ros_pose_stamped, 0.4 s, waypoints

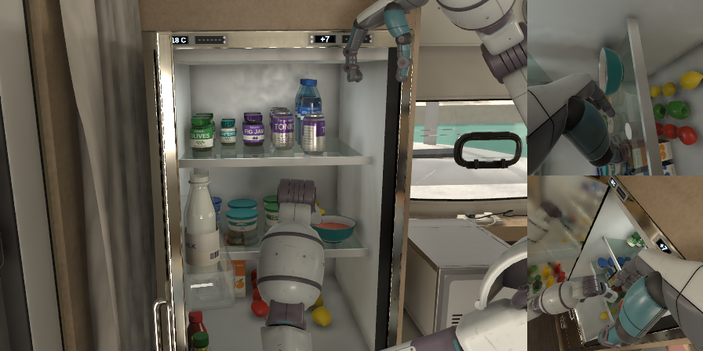R 411 68 493, 0 0 -100, 100 0 0, 84, tips 22 6 153, 30 111 155, 6 110 154. L 729 -43 57, 76 -11 -64, 13 99 -2, 36, tips 22 -19 153, 21 -97 154, 9 -54 93. Camera -65 923 498, 66 -72 -22, -74 -67 -1
right_pose: {position: {x: 0.4109, y: 0.0677, z: 0.4926}, orientation: {x: -0.707, y: -0.707, z: 0.000, w: 0.000}}
right_gripper: {position: 0.0842}
right_thumb: {thumb_x: 0.0215, thumb_y: 0.0059, thumb_z: 0.1534}
right_index: {index_x: 0.0295, index_y: 0.1108, index_z: 0.1549}
right_middle: {middle_x: 0.0060, middle_y: 0.1102, middle_z: 0.1544}
left_pose: {position: {x: 0.7292, y: -0.0434, z: 0.0566}, orientation: {x: 0.056, y: 0.905, z: -0.037, w: 0.421}}
left_gripper: {position: 0.0362}
left_thumb: {thumb_x: 0.0217, thumb_y: -0.0191, thumb_z: 0.1528}
left_index: {index_x: 0.0213, index_y: -0.0970, index_z: 0.1544}
left_middle: {middle_x: 0.0086, middle_y: -0.0544, middle_z: 0.0928}

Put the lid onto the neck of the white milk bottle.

right_pose: {position: {x: 0.4109, y: 0.0676, z: 0.4926}, orientation: {x: -0.707, y: -0.707, z: -0.001, w: 0.001}}
right_gripper: {position: 0.0844}
right_thumb: {thumb_x: 0.0208, thumb_y: 0.0057, thumb_z: 0.1534}
right_index: {index_x: 0.0295, index_y: 0.1105, index_z: 0.1549}
right_middle: {middle_x: 0.0059, middle_y: 0.1102, middle_z: 0.1544}
left_pose: {position: {x: 0.7390, y: -0.0473, z: 0.0448}, orientation: {x: 0.056, y: 0.905, z: -0.037, w: 0.421}}
left_gripper: {position: 0.0357}
left_thumb: {thumb_x: 0.0217, thumb_y: -0.0191, thumb_z: 0.1538}
left_index: {index_x: 0.0213, index_y: -0.0969, index_z: 0.1554}
left_middle: {middle_x: 0.0086, middle_y: -0.0545, middle_z: 0.0933}
